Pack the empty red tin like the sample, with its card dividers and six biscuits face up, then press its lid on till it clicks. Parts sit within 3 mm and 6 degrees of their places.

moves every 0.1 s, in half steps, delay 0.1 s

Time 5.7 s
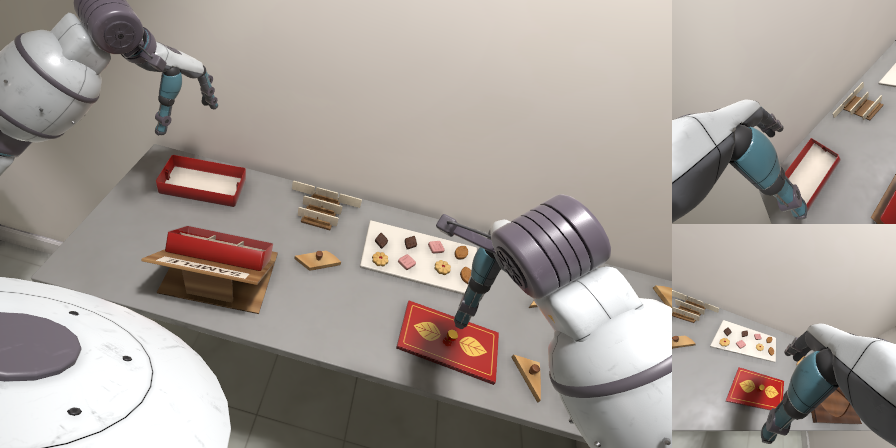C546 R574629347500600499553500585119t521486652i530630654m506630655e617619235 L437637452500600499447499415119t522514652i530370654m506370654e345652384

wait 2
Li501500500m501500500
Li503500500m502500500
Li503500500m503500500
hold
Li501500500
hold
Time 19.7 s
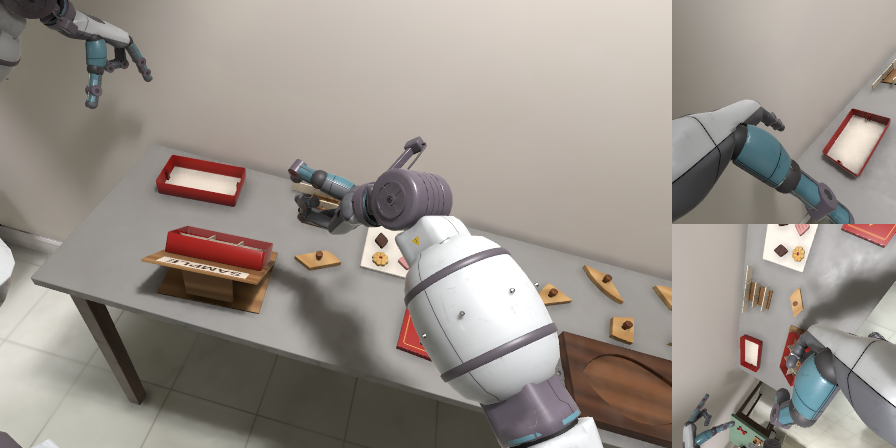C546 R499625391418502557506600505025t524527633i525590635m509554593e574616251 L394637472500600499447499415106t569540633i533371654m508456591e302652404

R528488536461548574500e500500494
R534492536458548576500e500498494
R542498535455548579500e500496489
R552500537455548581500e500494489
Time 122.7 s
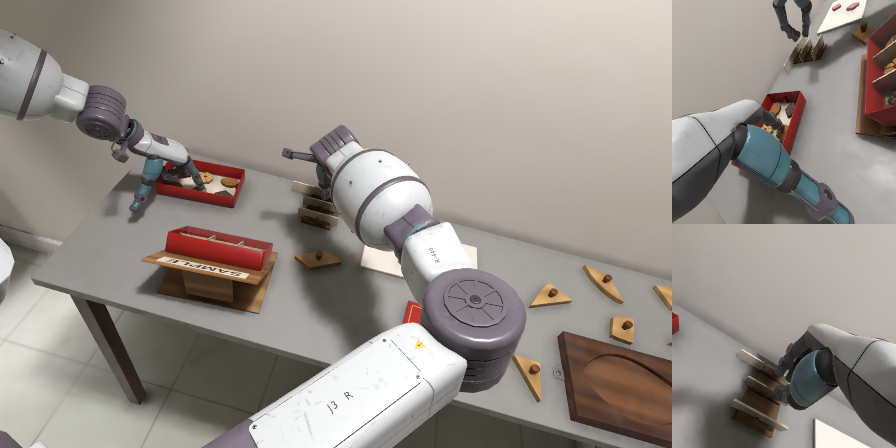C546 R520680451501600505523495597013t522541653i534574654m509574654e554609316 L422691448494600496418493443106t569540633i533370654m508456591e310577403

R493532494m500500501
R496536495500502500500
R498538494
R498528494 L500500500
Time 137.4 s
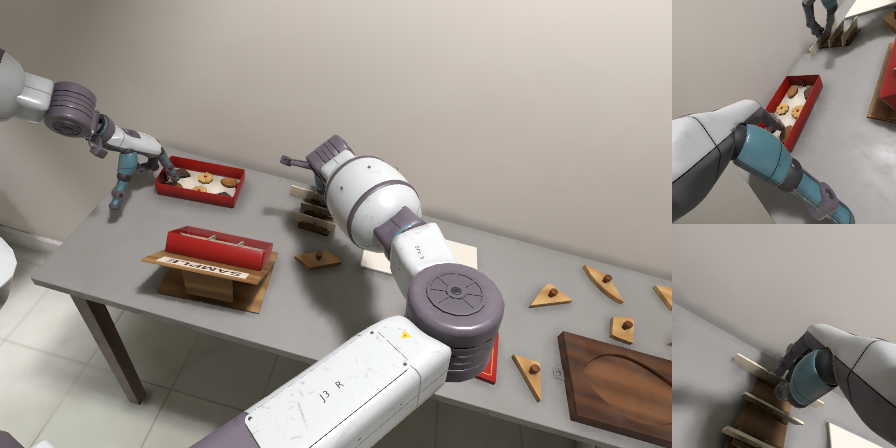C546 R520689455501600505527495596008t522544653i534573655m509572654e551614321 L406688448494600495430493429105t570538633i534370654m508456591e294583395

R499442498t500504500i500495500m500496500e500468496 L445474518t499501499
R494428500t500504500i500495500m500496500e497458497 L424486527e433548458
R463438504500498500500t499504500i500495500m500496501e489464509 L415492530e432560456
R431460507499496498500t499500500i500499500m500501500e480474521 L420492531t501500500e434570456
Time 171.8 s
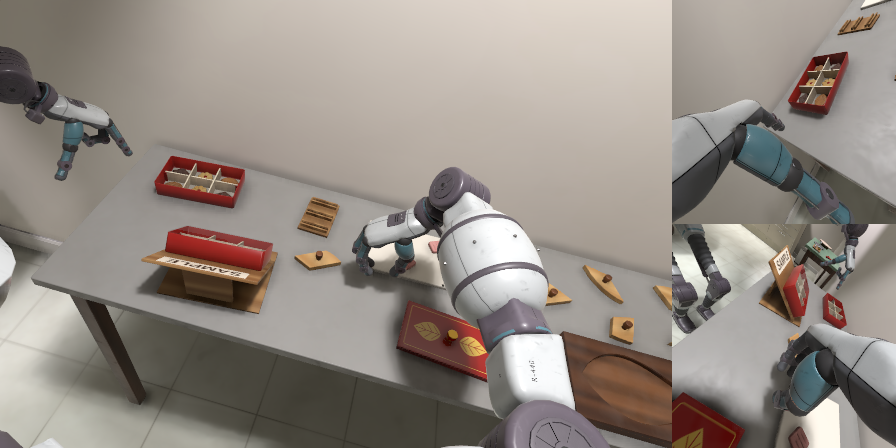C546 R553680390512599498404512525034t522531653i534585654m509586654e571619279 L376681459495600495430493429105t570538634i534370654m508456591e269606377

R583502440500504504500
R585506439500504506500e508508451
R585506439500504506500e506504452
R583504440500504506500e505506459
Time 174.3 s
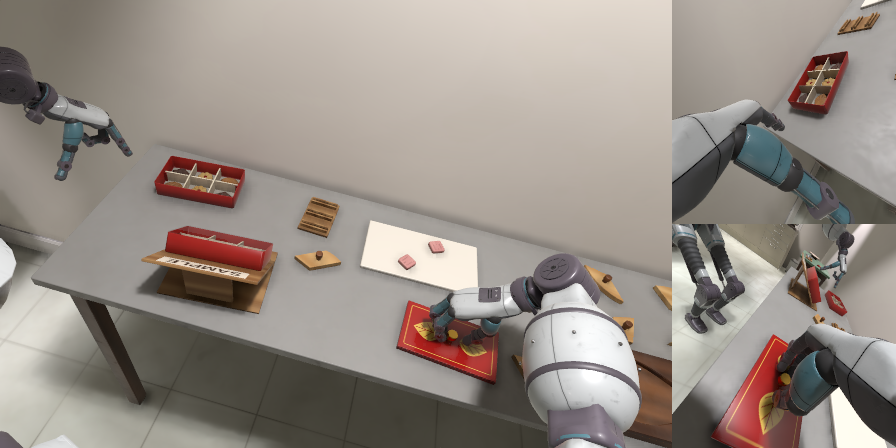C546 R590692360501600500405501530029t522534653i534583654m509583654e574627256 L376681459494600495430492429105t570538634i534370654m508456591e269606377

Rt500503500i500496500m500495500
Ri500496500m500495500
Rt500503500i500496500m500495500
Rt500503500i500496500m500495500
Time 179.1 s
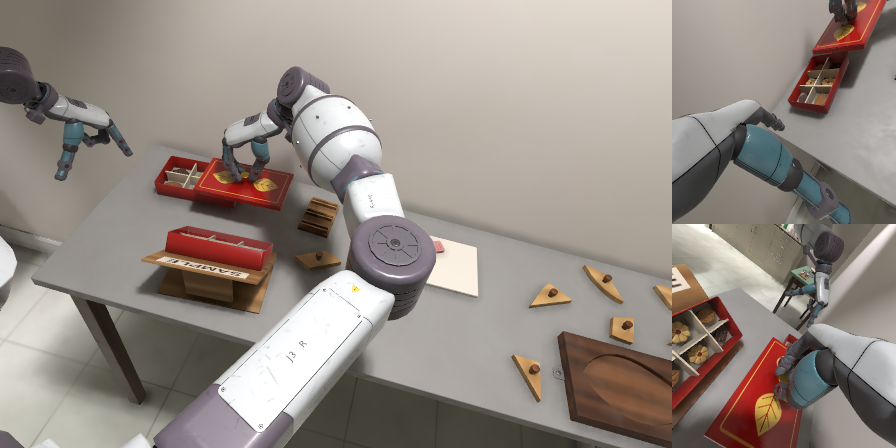C546 R467669445500600499401500512008t523543653i534574655m509568654e531615343 L376681459494600495430492429105t570538634i534370654m508456591e269606377

R412532549503498501500e425516555
R419528546e425514550
R430526540t497531487e434516540
R448520530502500499500e449512528
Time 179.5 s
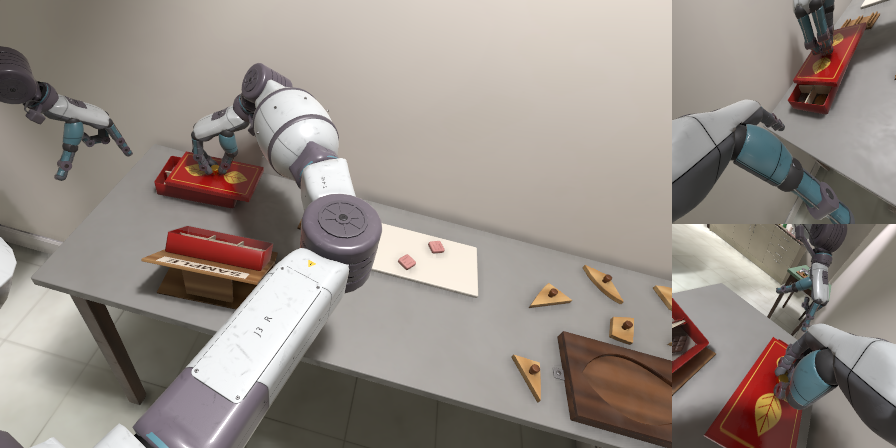C546 R448676456500600499401500511008t523543653i534574655m509568654e514619354 L376681459494600495430492429105t570538634i534370654m508456591e269606377

R465512521
R484504509
hold
R502500499
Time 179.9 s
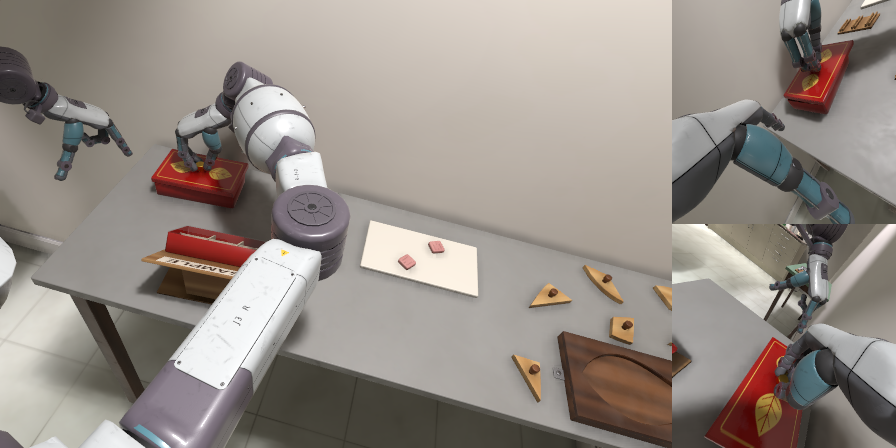C546 R440679461500600500401500511008t523543653i534573655m509568654e506621359 L376681459494600495430492429105t570538634i534370654m508456591e269606377

hold
hold
R499502503499496503500
R498504505498494505500
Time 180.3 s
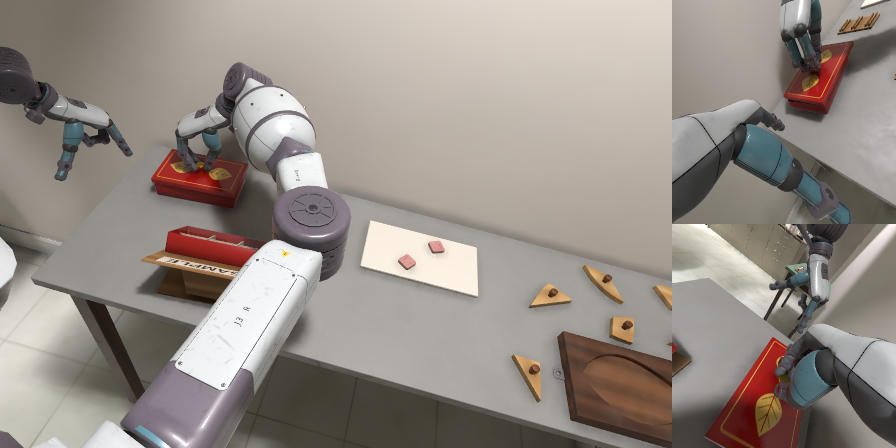C546 R440679461500600500401500511008t523543653i534573655m509568654e505622359 L376681459494600495430492429105t570538634i534370654m508456591e269606377

R497512508497494503500
R497516508497494503500
R497516503
R501512502
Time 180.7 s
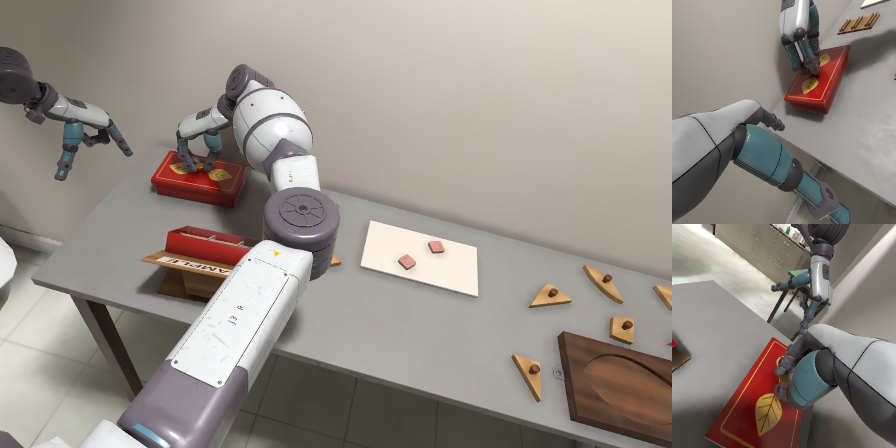C546 R439681462497600498400497507008t523543653i534573655m509568654e501624361 L376681459494600495430492429105t570538634i534370654m508456591e269606377

R500510500t496531487i496480491
R500508500
R500506500
hold
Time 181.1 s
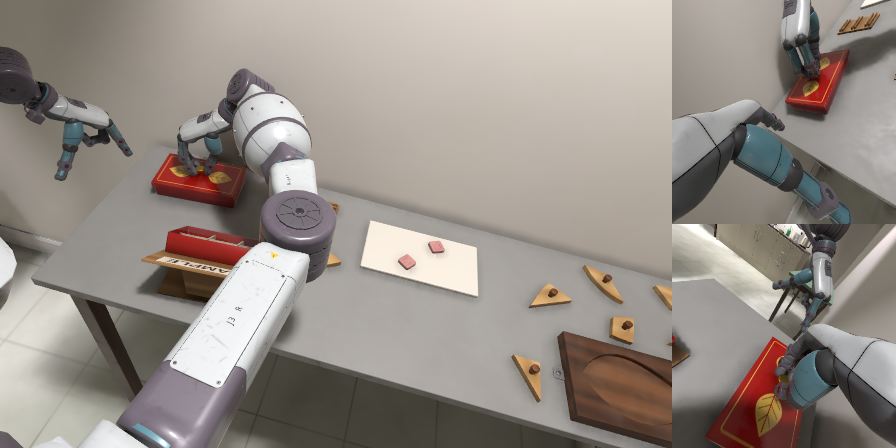C546 R439683462497600498400497506008t523542653i534573654m509568653e501626361 L376681459494600495430493429105t570538634i534370654m508456591e269606377

hold
R500506500
R500510500
R500514500
R500520500
R500522500
R500524500t503533486i497483494m499486493
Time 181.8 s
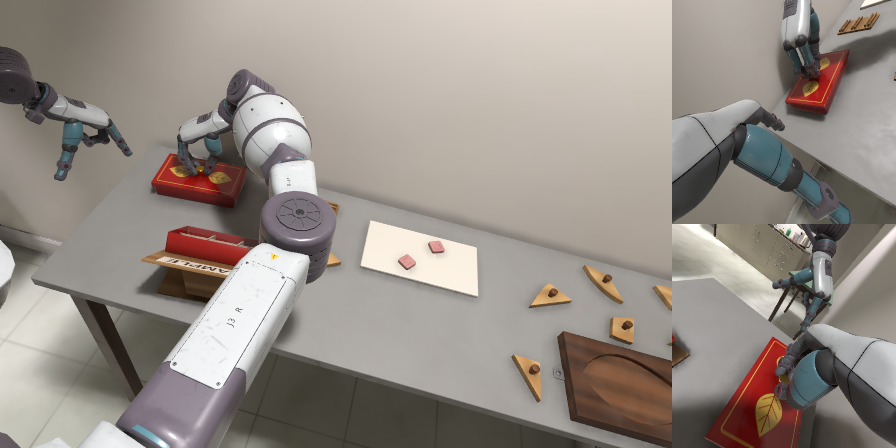C546 R439684462496600498400497506008t522542653i534573654m509568653e501626361 L376681459495600495430493429105t570538634i534370654m508456591e269606377

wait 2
R500528500
R500532500
R500534500
R500534500e500508500
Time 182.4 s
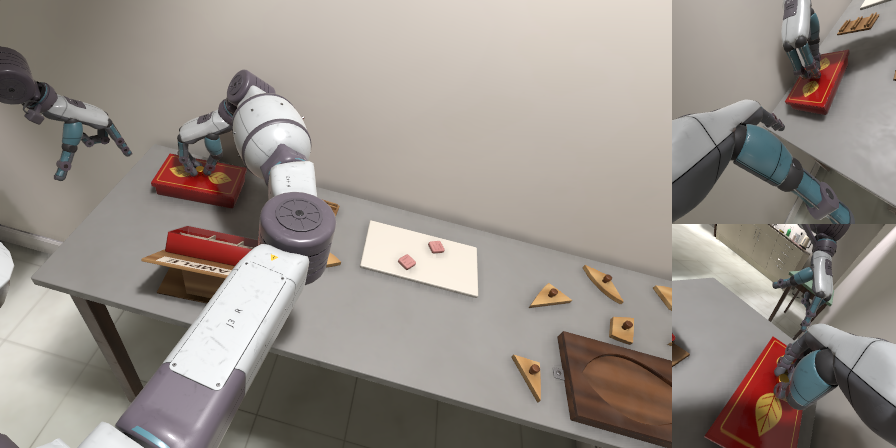C546 R439684462496600498400496506007t523543653i535573655m509568653e500627361 L376681459495600495430493429105t570538634i534370654m508456591e269606377

hold
hold
R498528501
R500522500
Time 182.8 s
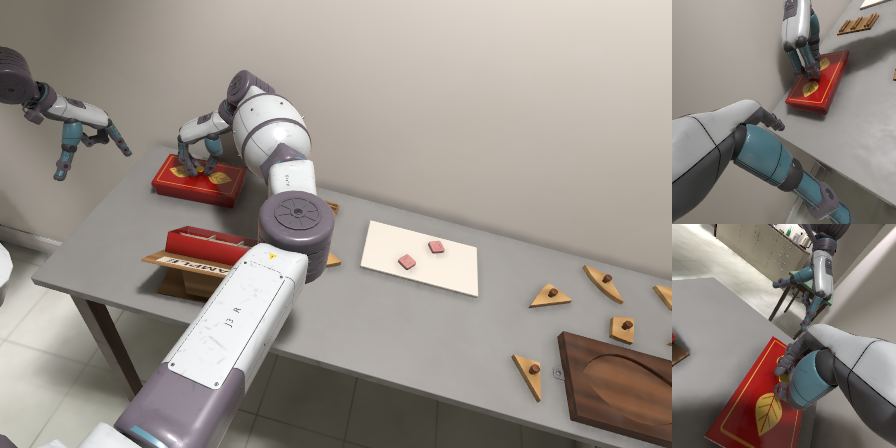C546 R439684462496600498400496506007t523543653i535573655m509568653e500626361 L376681458495600495430493429105t570538634i534370654m508456591e269606377

R500514500
R500508500
R500504500
R500500500
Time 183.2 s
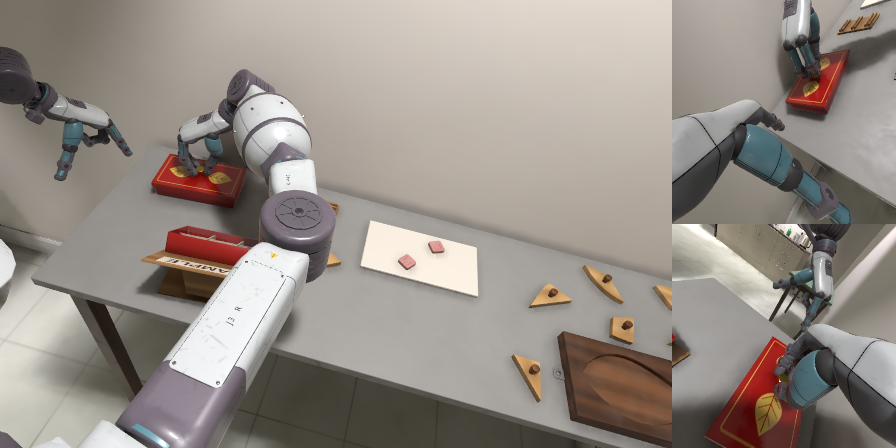C546 R439684462497600498400497506008t524543653i535573655m509568653e501626361 L376681459494600495430492429105t570538634i534370654m508456591e269606377

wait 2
Rt501517495i498491497m499493497
Rt500501500i500499500m500499500
Rt500499500i500501500m500501500
R500502500
Rt500500499i499501499m500501499
Ri499501500m500501500
Rt500496499i500505499m500506500
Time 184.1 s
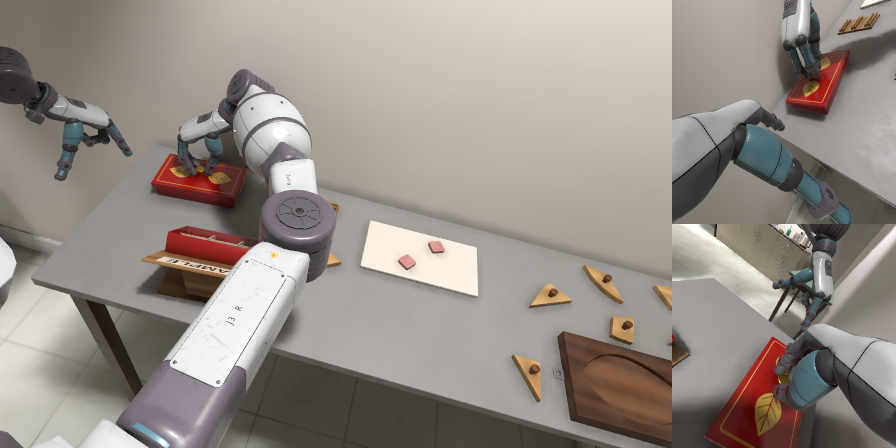C546 R439684462497600498400497506012t524540653i535576655m508570653e501626361 L376681459494600495430492429105t570538634i534370654m508456591e269606377

Rt498491500i499508500m501514501
Rt498488501i499511500m501519501
Rt498489501i499510500m501516501
Rt499494501i499506500m500507501
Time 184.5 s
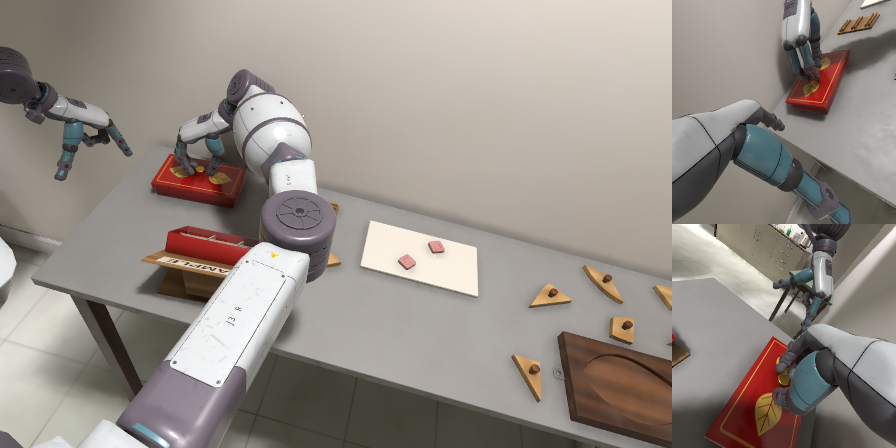C546 R439684462497600498400497506035t522531653i534586655m509586654e501626361 L376681459494600495430492429105t570538634i534370654m508456591e269606377

Ri500502500
Rm500499500
hold
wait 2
R500484500t500498500i500502500m500503500
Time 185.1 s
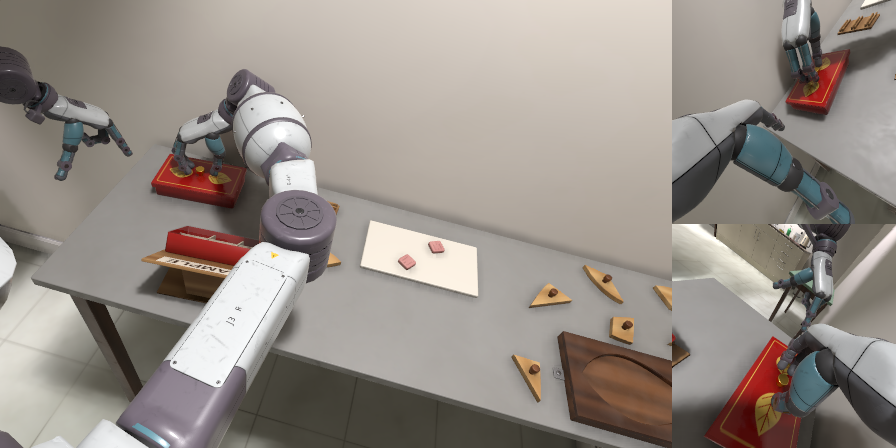C546 R439684462497600498400497506043t521526654i534589655m509589655e501626361 L376681459494600495430492429105t570538634i534370654m508456591e269606377

R500466500t500494500i500506500m500506500
R500444496t500491500i500509500m500509500e504466500
R504428488t500489500i500511500m500511500e515456494
R516420470t500491500e542454481
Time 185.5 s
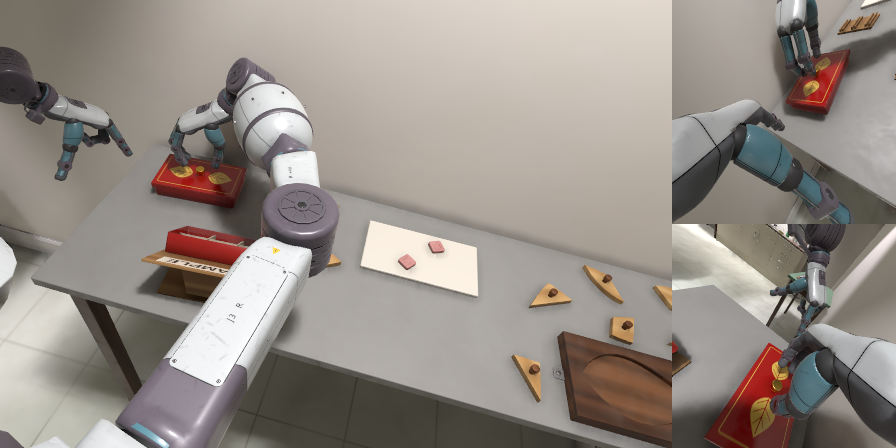C546 R439675462497600498400497506056t521520654i534596655m509597655e501622361 L376681459495600495430492429105t570538634i534370654m508456591e269606377

R528424452m500505500e563458470
R536434435e579462457
R539446426e584470451
R537458427e575478452
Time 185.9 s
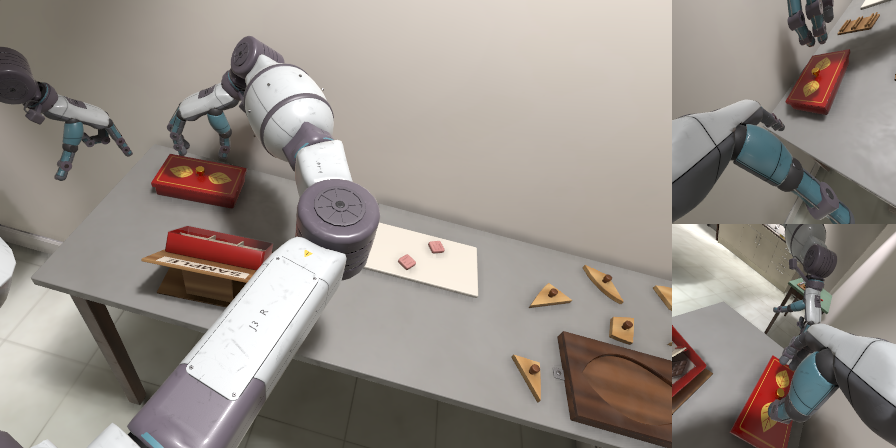C546 R445659450497600498400497506070t521513654i534602655m509603655e514612354 L376681459495600495430493429105t570538634i534370654m508456591e269606377

R533464437e562482455
R524474453e543486467
R515484468
R507492484
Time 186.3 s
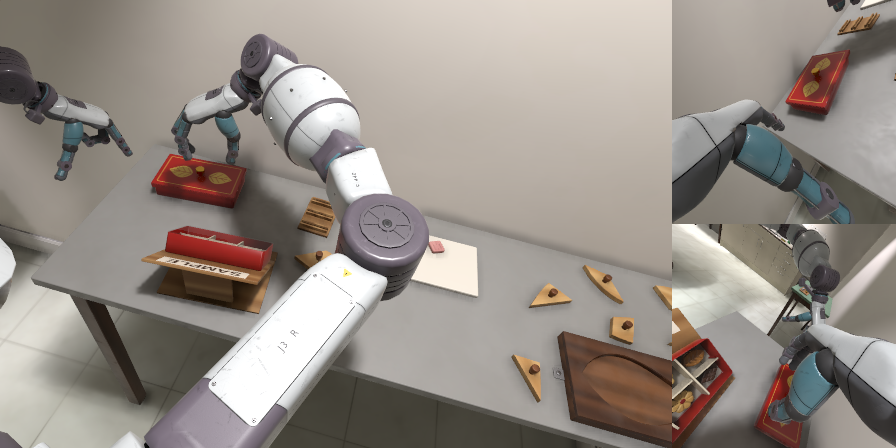C546 R451652438497600498400497506070t521513654i534602655m509603655e528608344 L376681459495600495430493429105t570538634i534370654m508456591e269606377

R503496497
hold
R500502500
hold
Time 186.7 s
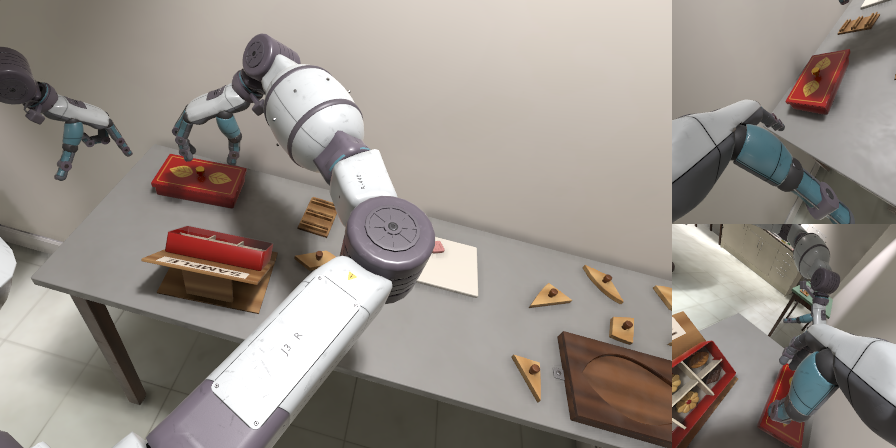C546 R452651437497600498400497506070t521513654i534602655m509603655e530607342 L376681459495600495430492429105t570538634i534370654m508456591e269606377

hold
hold
hold
hold
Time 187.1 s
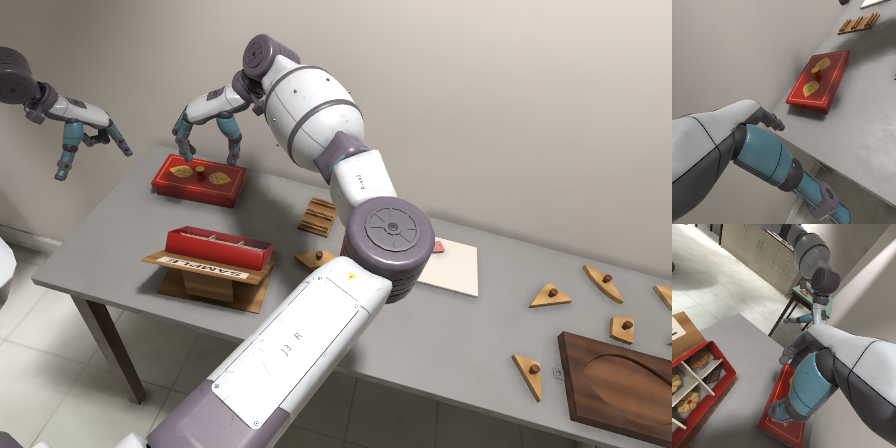C546 R452652437497600498400497506070t521513654i534602655m509603655e530608342 L376681459494600495430492429105t570538634i534370654m508456591e269606377

hold
hold
hold
hold
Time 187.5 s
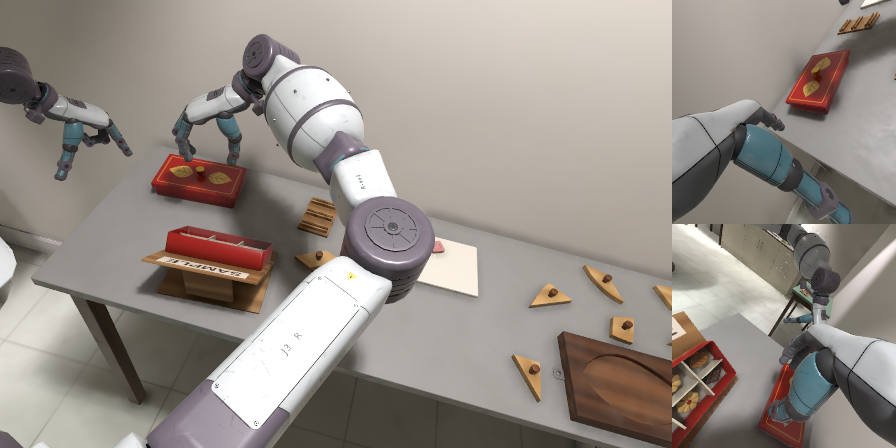C546 R452652437497600498400497506070t521513654i534602655m509603655e530608342 L376681459494600495430492429105t570538634i534370654m508456591e269606377

done
